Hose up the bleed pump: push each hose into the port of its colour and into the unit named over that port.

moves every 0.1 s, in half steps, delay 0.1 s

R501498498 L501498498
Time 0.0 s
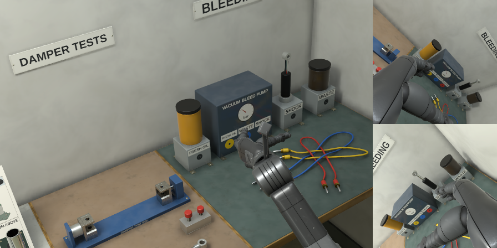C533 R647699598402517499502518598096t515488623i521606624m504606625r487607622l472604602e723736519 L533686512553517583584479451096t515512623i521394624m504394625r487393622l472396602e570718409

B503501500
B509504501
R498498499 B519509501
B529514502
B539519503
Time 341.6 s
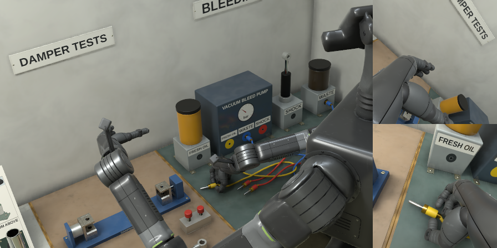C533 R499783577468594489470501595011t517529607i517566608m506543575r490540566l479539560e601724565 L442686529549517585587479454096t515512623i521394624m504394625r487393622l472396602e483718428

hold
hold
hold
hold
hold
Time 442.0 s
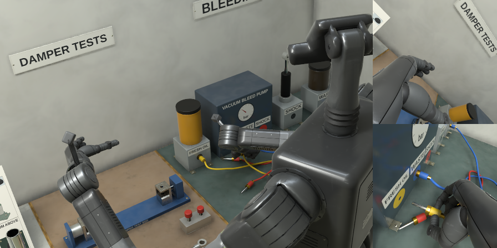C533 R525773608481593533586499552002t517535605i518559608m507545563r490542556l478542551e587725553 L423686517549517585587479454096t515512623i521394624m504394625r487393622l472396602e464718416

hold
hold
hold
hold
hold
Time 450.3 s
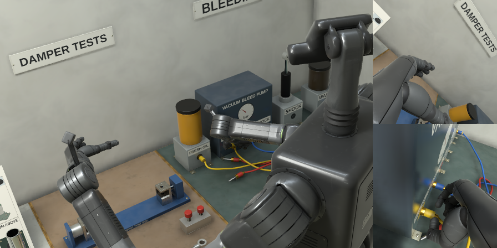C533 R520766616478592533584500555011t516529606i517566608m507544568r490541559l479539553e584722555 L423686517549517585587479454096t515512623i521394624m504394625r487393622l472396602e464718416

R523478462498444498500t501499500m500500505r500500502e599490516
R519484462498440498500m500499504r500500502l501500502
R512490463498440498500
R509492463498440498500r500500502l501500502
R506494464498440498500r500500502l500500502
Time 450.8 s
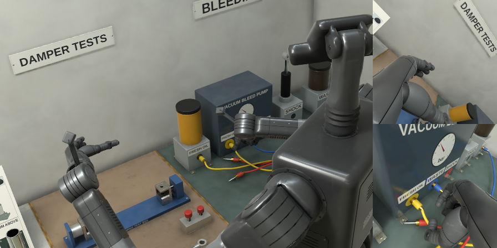C533 R524762608468592521554499584012t517528606i518566607m507543574r490540563l479539557e603720558 L423686517549517585587479454096t515512623i521394624m504394625r487393622l472396602e464719416

R504496464498440498500r500500502
R502498466498442498500e561456515
R502500466498442498500e552452516
R502500466498442498500e548450516
R500500466500442498500e542452515
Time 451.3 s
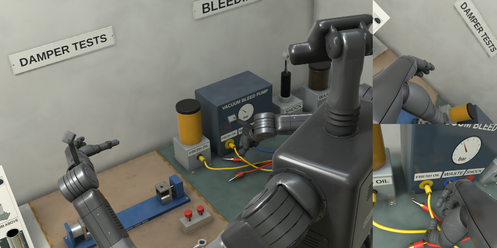C533 R524762599464593503507500600012t517528606i518566607m507543574r490540566l479539559e618711561 L423686517549517585587479454096t515512623i521394624m504394625r487393622l472396602e464718416

R500500464500440498500
R500500464500442498500
R501506462500442498500
R498514464500444500500
R498526469500448500500
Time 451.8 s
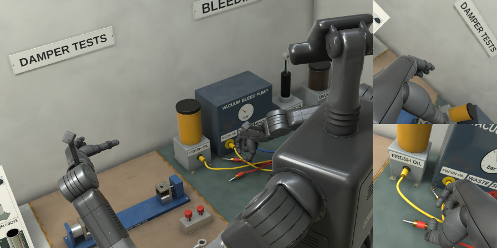C533 R524763589470594485455500589012t517528606i518566607m507543574r490540566l479539559e627699565 L423686517549517585587479454096t515512623i521394624m504394625r487393622l472396602e464718416

R498532480502456498500
R499530488502472498500
R500520496
hold
hold
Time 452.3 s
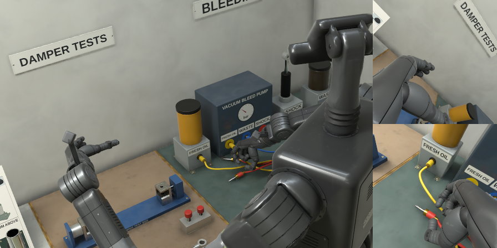C533 R524770585475595479434500575012t517528606i518566607m507543574r490540566l479539559e626698566 L423686517549517585587479454096t515512623i521394624m504394625r487393622l472396602e464718416

R500498496500500500500
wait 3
R500502500
R500510500502500498500
R500520500505502495500
R500528500507502491500
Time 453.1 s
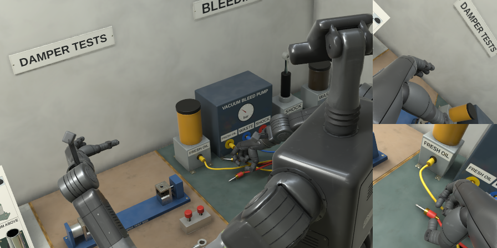C533 R524772585476595479434500575012t517528606i518566607m507543574r490540566l479539559e625700565 L423686517549517585587479454096t515512623i521394624m504394625r487393622l472396602e464718416

R498532504507502493500
R493532507
R491530509502500498500
R491524509
R495516505
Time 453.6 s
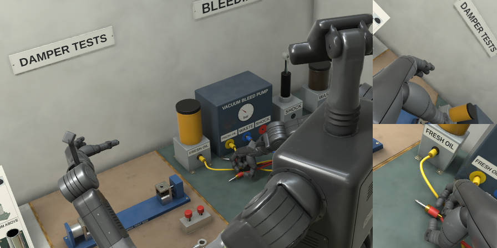C533 R523780587480596483435500576012t517528606i518566607m507543574r490540566l479539559e621705564 L423686517549517585587479454096t515512623i521394624m504394625r487393622l472396602e464718416

R498510502
hold
hold
hold
R500498498498502502500i499499501
R500500500498502504500
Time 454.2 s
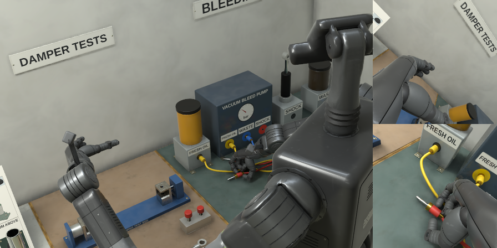C533 R523782588480596483435500576012t517528606i518566607m507543574r490540566l479539559e620706564 L423686517549517585587479454096t515512623i521394624m504394625r487393622l472396602e464718416

R500502502495502507500
R498502502493502509500
R500502502493502507500
R500502500495502505500r500500501
hold
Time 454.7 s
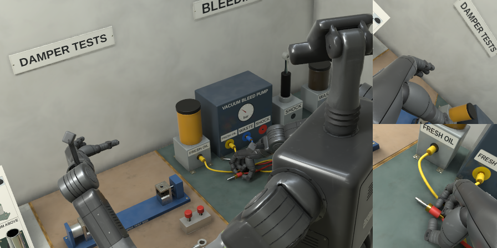C533 R522782588475594479436500577011t517528606i517565608m507543574r490540566l479539559e621706564 L423686517549517585587479454096t515512623i521394624m504394625r487393622l472396602e464718416

Ri500501499
hold
Rr499500500
hold
Rt500505500i500496500
Ri500496501
Ri500496501r501500500
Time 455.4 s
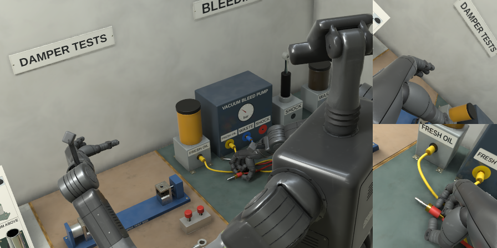C533 R522782588474594479436500577007t517531606i518563608m507543574r489540566l478539559e621706563 L423686517549517585587479454096t515512623i521394624m504394625r487393622l472396602e464718416

Ri500495500
Rt500501500i501494500
R500500498498500500500t501501499i501495498
Rt502511494i503487493m500500498r500500497l501501498
Rt502520489i504480487m500500497
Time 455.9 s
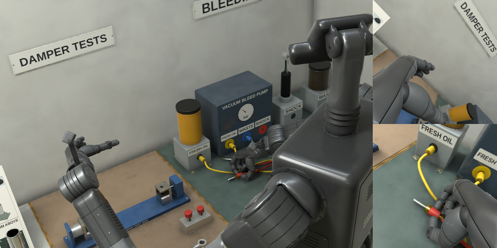C533 R522782589474594478437500577003t518533606i519559608m507543573r490540566l479539559e621706564 L423686517549517585587479454096t515512623i521394624m504394625r487393622l472396602e464718416

Rt503522487i504479485m500500497r500500497l501500497
Rm500500497r500500497l500500498
Ri504479486m500500497r500500497l500500498
Rt503521487m500500497r500500497l500500498
R502500498t503521487m500500497r500500497l501501498
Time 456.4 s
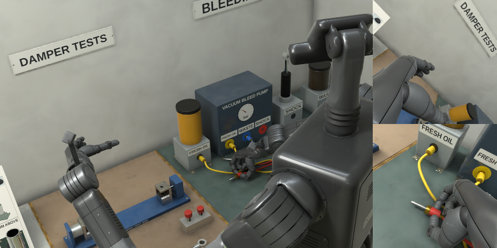C533 R522782588474594478436500577001t517535606i519558608m507543569r490540561l479540555e621706564 L423686517549517585587479454096t515512623i521394624m504394625r487393622l472396602e464718416

R502498498
R504492498t504522487m500500497r500501497l500501498
R506480499
R517450506
R533422514i505478485m500501498r499501498l500501498
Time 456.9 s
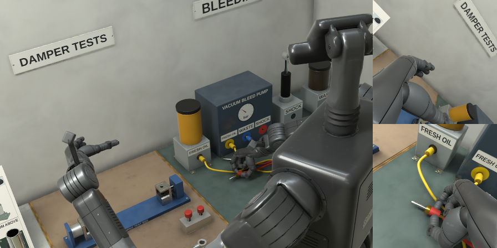C533 R523779589474594478436501577001t517535606i518559608m507543565r490541558l479541553e622703564 L423686517549517585587479454096t515512623i521394624m504394625r487393622l472396602e464718416

R561404527500504500500
R584406538500508500500
R601424544500524500500m500501499r500502499
R603442547500540498500
R596462542498550498500
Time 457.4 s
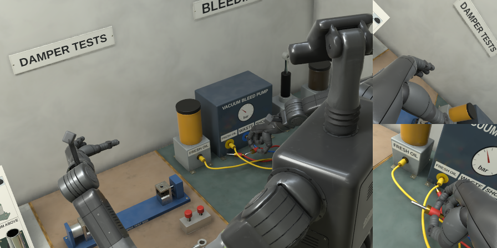C533 R542760598471594482448500586002t517535606i518559608m507545562r490543556l478542551e637680567 L423686517549517585587479454096t515512623i521394624m504394625r487393622l472396602e464718416

R588470541498554498500
R578478538498554498500
R574484537498554498500
R574490537498556498500
R572494535498556498500
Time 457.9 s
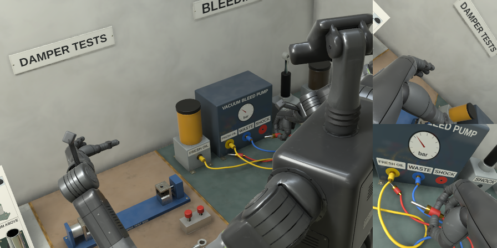C533 R562755609468594495490502599002t517535606i518559608m507545562r490543556l478542551e641664566 L423686517549517585587479454096t515512623i521394624m504394625r487393622l472396602e464718416

R568496534498554498500
R566498536498554500500
R566502538496556500500
R564506538496556498500
R564510540496554498500
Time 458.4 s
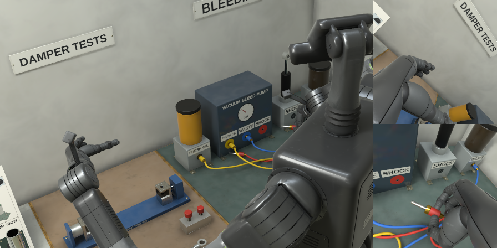C533 R578756618469595507535505593002t517535606i518559608m507545562r490543556l478542551e641661566 L423686517549517585587479454096t515512623i521394624m504394625r487393622l472396602e464718416

R561514542498554500500
R561520548498554500500
R558528553498554500500
R551544561498552500500
R542558570498552500500e469608502
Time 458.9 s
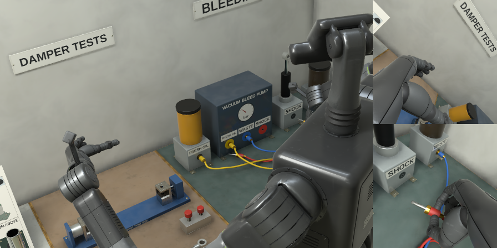C533 R592762632474595518572507569002t517535606i518559608m507545562r490543556l478542551e640672566 L423686517549517585587479454096t515512623i521394624m504394625r487393622l472396602e464718416

R513560572498542500500e449618504
R485548571500528498500
R474530551500514498500
R478512530
R489498511
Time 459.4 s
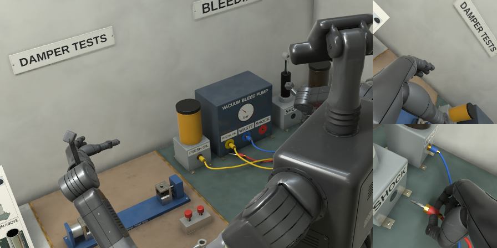C533 R593773646480596521586507550002t519535606i518559609m507545562r490543556l478542551e628694567 L423686518549518585587479455096t515512623i521394624m504394625r487393622l472396602e464718416

hold
hold
hold
R500498500
hold
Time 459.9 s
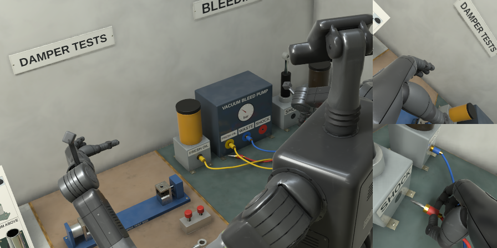C533 R592773646480596521586507551002t519535606i518559609m507545562r490543556l478542551e627694567 L423686517549517585587479455096t515512623i521394624m504394625r487393622l472396602e464719416

hold
hold
Rt501521486i505477484
hold
hold
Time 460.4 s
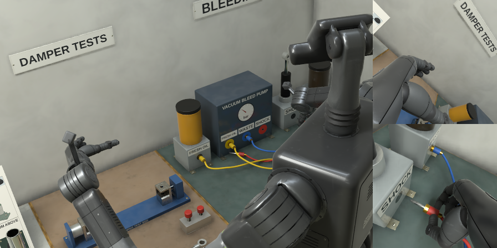C533 R592773647480596522586507551002t519535606i518559609m507545562r490543556l478542551e627694567 L423686517549517585587479454096t515512623i521394624m504394625r487393622l472396602e464719416

hold
hold
hold
hold
hold
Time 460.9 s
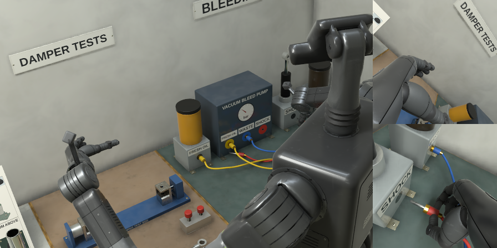C533 R592773647480595522586507551002t518535606i518559609m507545562r490543556l478542551e627694567 L423686517549517585587479454096t515512623i521394624m504394625r487393622l472396602e464719416

hold
hold
hold
hold
hold
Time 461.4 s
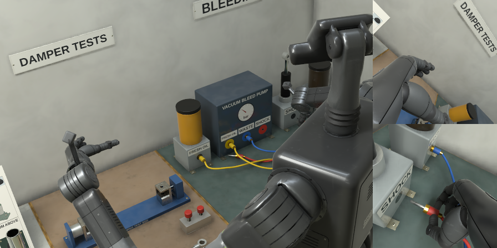C533 R592773647480595522586507551002t518535606i518559609m507545562r490543556l478542551e627694567 L423686517549517585587479454096t515512623i521394624m504394625r487393622l472396602e464719416

hold
hold
hold
hold
hold
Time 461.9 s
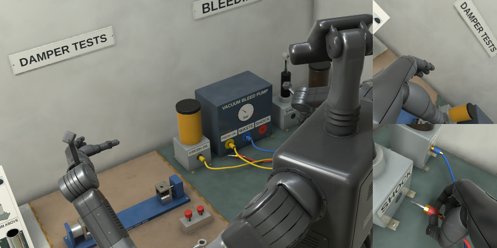C533 R592773647480595522586507551002t518535606i518559609m507545562r490543556l478542551e627694567 L423686517549517585587479454096t515512623i521394624m504394625r487393622l472396602e464719416

hold
hold
hold
hold
hold
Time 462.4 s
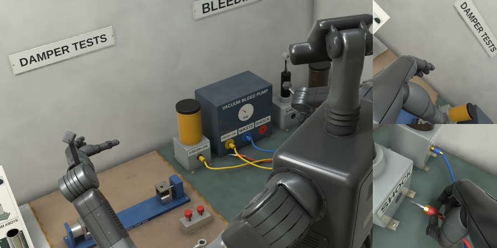C533 R592773647480595522586507551002t518535606i518559609m507545562r490543556l478542551e627694567 L423686517549517585587479454096t515512623i521394624m504394625r487393622l472396602e464719416

hold
hold
hold
hold
hold
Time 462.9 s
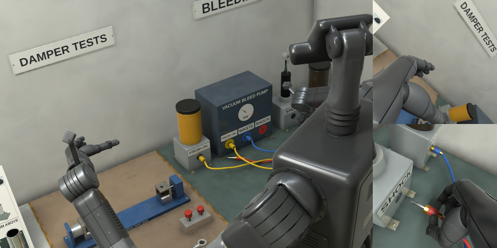C533 R592773647480595522586507551002t518535606i518559609m507545562r490543556l478542551e627694567 L423686517549517585587479454096t515512623i521394624m504394625r487393622l472396602e464719416

hold
hold
hold
hold
Rt500521486i505477483
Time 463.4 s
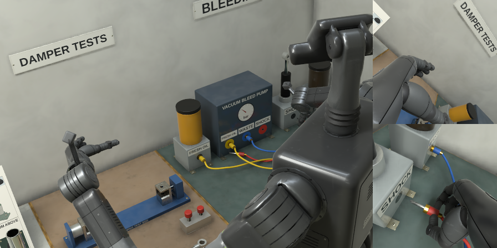C533 R592773647480595522586507551002t518535606i518559609m507545562r490543556l478542551e627694567 L423686517549517585587479454096t515512623i521394624m504394625r487393622l472396602e464719416

hold
hold
hold
hold
hold
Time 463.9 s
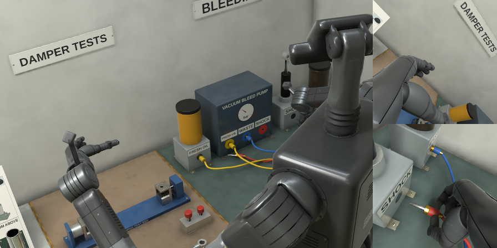C533 R592773647480596522586507551002t516535606i518559609m507545562r490543556l478542551e627694567 L423686517549517585587479454096t515512623i521394624m504394625r487393622l472396602e464719416

hold
hold
hold
hold
hold
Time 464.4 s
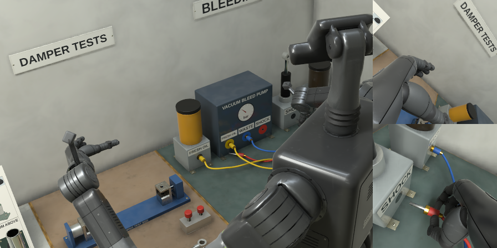C533 R592773647480595522586507551002t516535606i518559609m507545562r490543556l478542551e627694567 L423686517549517585587479454096t515512623i521394624m504394625r487393622l472396602e464719416

hold
hold
hold
hold
hold
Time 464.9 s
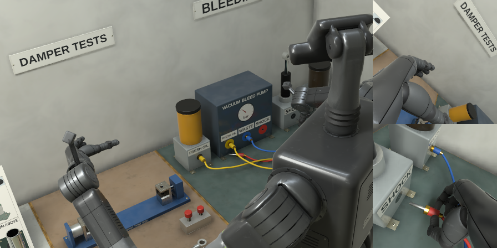C533 R592773647480595522586507551002t516535606i518559609m507545562r490543556l478542551e627694567 L423686517549517585587479454096t515512623i521394624m504394625r487393622l472396602e464719416

hold
hold
hold
hold
hold
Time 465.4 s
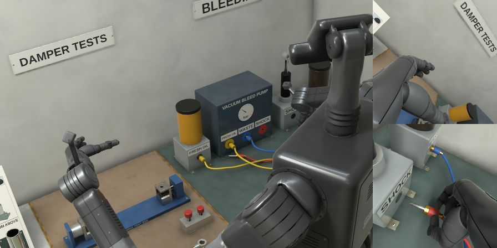C533 R592773647480595522586507551002t516535606i518559609m507545562r490543556l478542551e627694567 L423686517549517585587479454096t515512623i521394624m504394625r487393622l472396602e464719416

hold
hold
hold
hold
hold
